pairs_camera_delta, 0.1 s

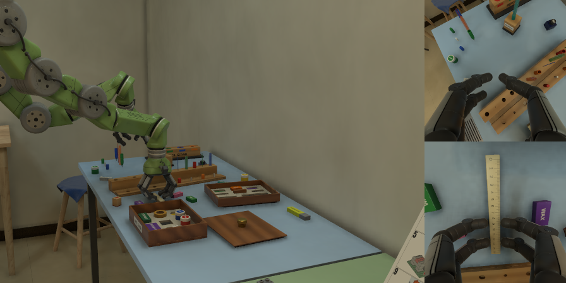R -189 198 1727, -1 98 21, -89 9 -44, 18, tips 18 -18 131, 18 16 131, -18 17 130, -18 -17 130. L -308 -5 1889, 1 77 64, 99 9 -13, 10, tips 18 13 147, 18 -13 147, -18 -23 146, -18 74 147. Base. Camera 572, 1 -98 -21

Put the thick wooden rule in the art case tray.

R: position x=+0 y=+0 z=+0 grip=-7 thumb thumb_x=+0 thumb_y=+4 thumb_z=+0 index index_x=+0 index_y=-5 index_z=+0 middle middle_x=+0 middle_y=-5 middle_z=+0 ring ring_x=+0 ring_y=+5 ring_z=+0 | L: position x=+0 y=+0 z=+0 grip=-1 thumb thumb_x=+0 thumb_y=+0 thumb_z=+0 index index_x=+0 index_y=-1 index_z=+0 middle middle_x=+0 middle_y=+0 middle_z=+0 ring ring_x=+0 ring_y=+0 ring_z=+0 | base forward=+0 left=+0 turn_left=+0.0
